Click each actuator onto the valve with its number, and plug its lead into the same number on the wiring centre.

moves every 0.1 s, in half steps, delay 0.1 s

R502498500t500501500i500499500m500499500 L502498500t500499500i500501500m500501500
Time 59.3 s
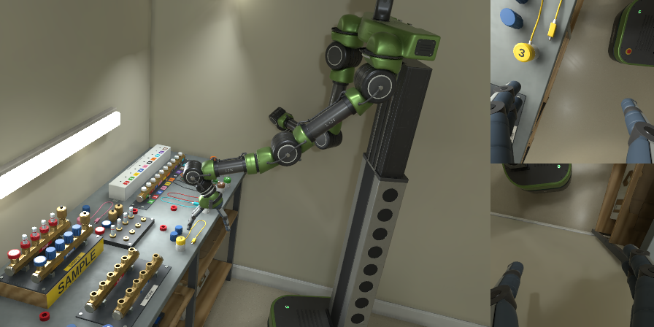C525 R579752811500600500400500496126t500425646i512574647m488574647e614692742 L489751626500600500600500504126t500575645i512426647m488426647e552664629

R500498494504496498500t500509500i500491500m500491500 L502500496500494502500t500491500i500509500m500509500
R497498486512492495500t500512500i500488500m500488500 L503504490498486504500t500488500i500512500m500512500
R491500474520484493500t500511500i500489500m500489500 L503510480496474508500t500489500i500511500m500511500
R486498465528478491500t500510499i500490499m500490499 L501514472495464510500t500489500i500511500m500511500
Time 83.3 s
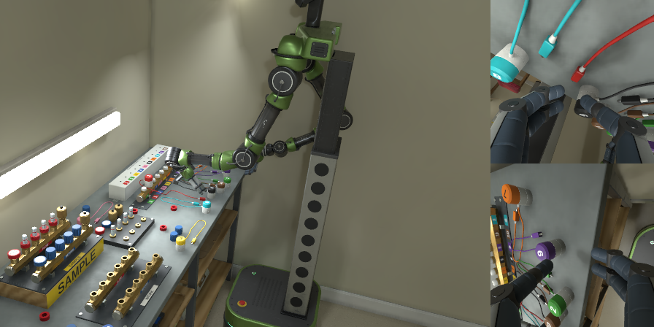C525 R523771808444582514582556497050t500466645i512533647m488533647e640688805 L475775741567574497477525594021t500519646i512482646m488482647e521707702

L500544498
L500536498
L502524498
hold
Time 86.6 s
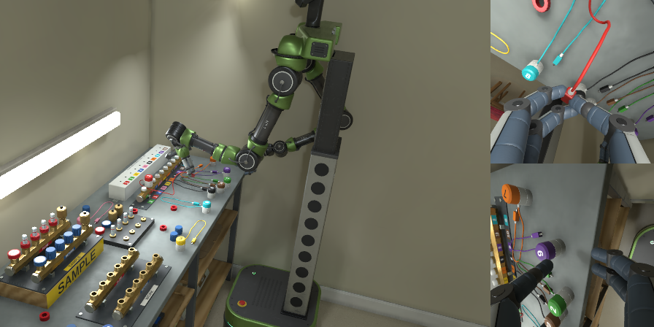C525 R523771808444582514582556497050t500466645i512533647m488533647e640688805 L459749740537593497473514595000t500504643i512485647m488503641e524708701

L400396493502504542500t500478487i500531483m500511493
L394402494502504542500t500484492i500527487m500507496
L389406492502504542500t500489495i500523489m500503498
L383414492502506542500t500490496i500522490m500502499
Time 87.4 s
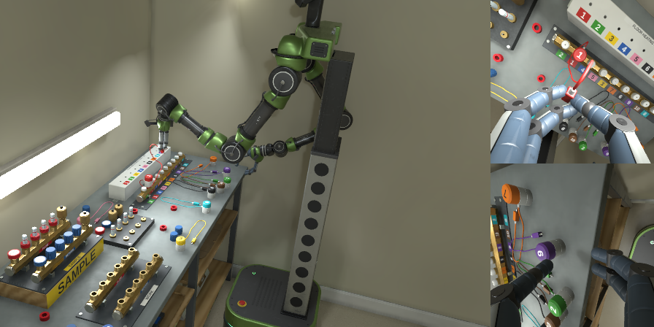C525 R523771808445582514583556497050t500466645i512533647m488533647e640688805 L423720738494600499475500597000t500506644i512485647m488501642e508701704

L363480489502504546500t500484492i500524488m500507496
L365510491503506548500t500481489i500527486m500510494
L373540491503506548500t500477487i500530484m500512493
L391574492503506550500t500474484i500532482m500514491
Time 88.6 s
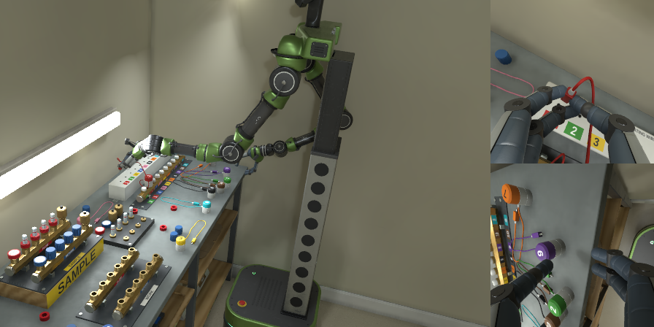C525 R523771808445582514583556497050t500466645i512533647m488533647e640688805 L382750736430571506490482598000t500505643i512485647m488504641e507701701

L506534496500500506500t500476486i500534480m500513492
L504514498t500482490i500530483m500509495
Lt500487494i500526486m500505497
Lt500491497i500523489m500502499
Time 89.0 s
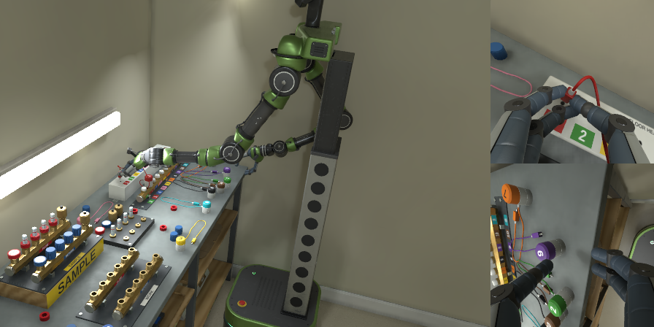C525 R523772808445582514583556497050t500466645i512533647m488533647e640688805 L382758735426567506491481598000t500505643i512485647m488504641e507701701

Lt500490496
hold
hold
L502500498504500500500
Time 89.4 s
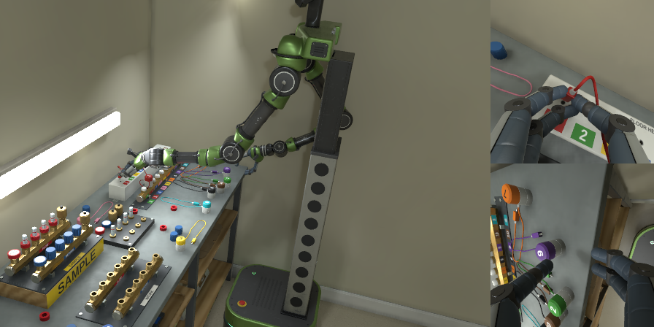C525 R523771808445582514583556497050t500466645i512533647m488533647e640688805 L382758735426567506491481598000t500507645i512486646m488503642e507701701

L504500498508500498500
L506502496512500495500
L506502496512500495500
L506504496512500495500
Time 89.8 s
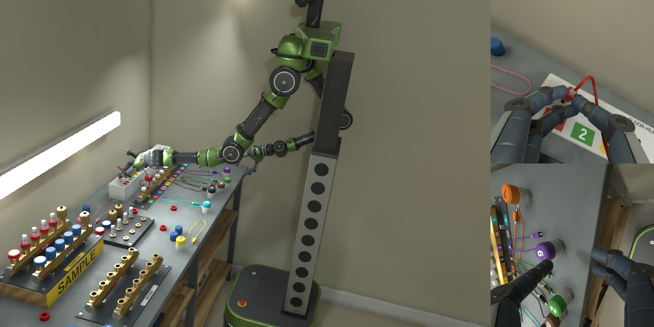C525 R523771808445582514583556497050t500466645i512533647m488533647e640688805 L382759735427568509491478597000t500507645i512486646m488503642e507701700

L506504496512500497500
L506508496510500497500t500483490i500517494
L504512498
L502518498
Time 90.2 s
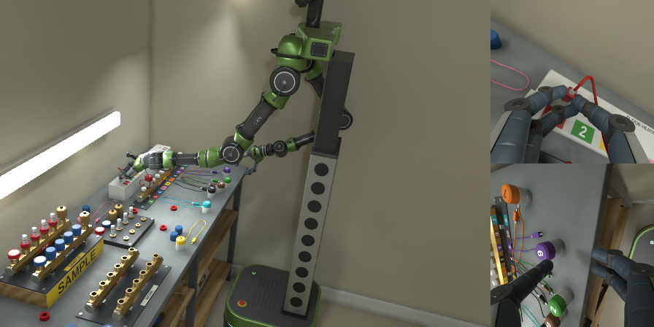C525 R523771808445582514583556497050t500466645i512533647m488533647e640688805 L383760735428569513490472596000t500506644i512485647m488503642e506701699

L498518500
Lt500483491i500520492m500506497
L502516500t500480489i500523490m500509496
Lt500477486i500526488m500511494
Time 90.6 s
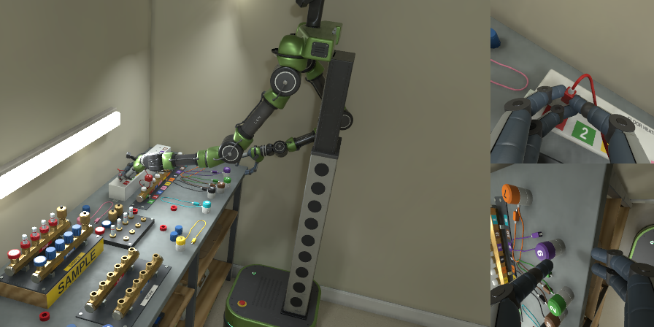C525 R523771808444582514582557497050t500466645i512533647m488533647e640688805 L383761735428568513490471595000t500505643i512484647m488502642e505700699

Lt500474483i500529486m500514492
Lt500471480i500532484m500516490
Lt500468476i500535481m500518488
L504514500m500517488
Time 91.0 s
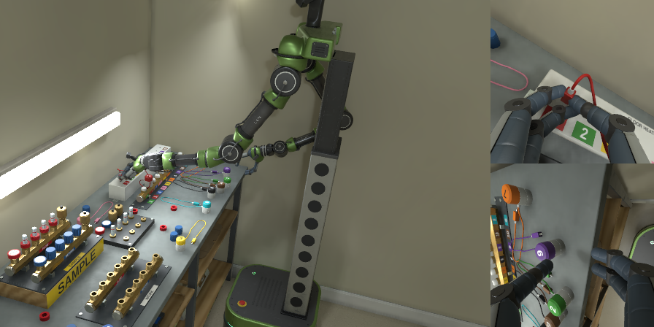C525 R523771808444582514582557497050t500466645i512533647m488533647e640688805 L382761735428568513490471595000t500504642i512484647m488504641e505700699

L502504500t500469477
L502486502500500500500
L504476502
L502470502500500502500t500471479i500533482m500515490
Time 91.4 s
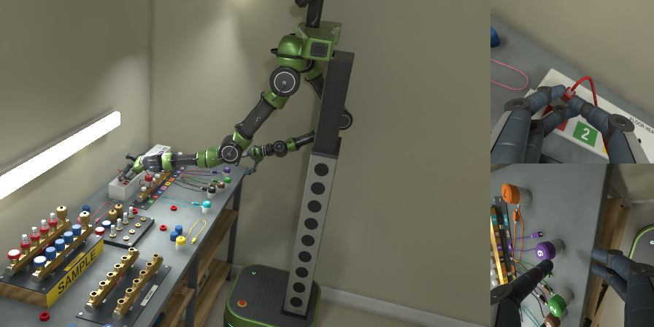C525 R523772808445582514583556497050t500466645i512533647m488533647e640688805 L382762735428568513490472595000t500503642i512484648m488505641e505700699

L502470500i500534482
hold
Lt500476484i500530485m500511493
Lt500481489i500525489m500507496
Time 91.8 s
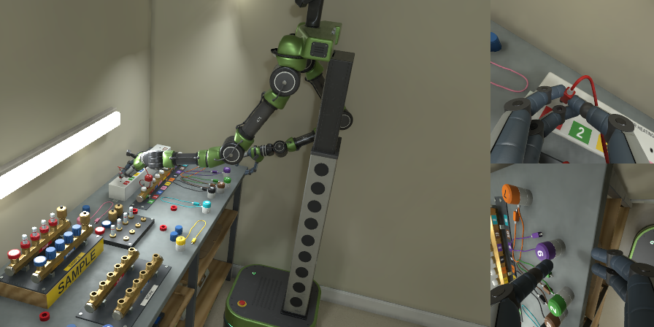C525 R523771808444582514582556497050t500466645i512533647m488533647e640688805 L383758735428568513491471595000t500503642i512484648m488505641e507701699

Lt500486493i500521492m500503499
Lt500487494i500519492m500502499
hold
hold
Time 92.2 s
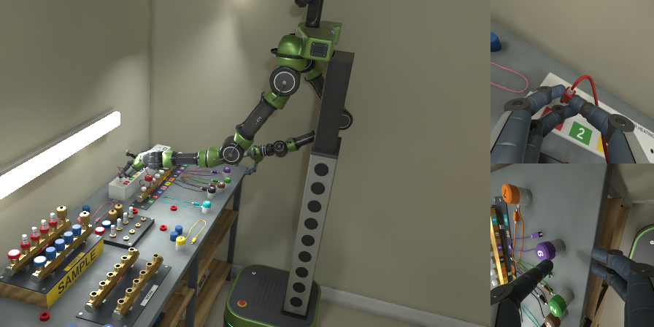C525 R523772808445582514583556497050t500466645i512533647m488533647e640688805 L382758735428568513490471595000t500504643i512483648m488502642e507701699

L504500500496500504500
L502502502492500506500
L504506502488500509500
L504508504488500509500
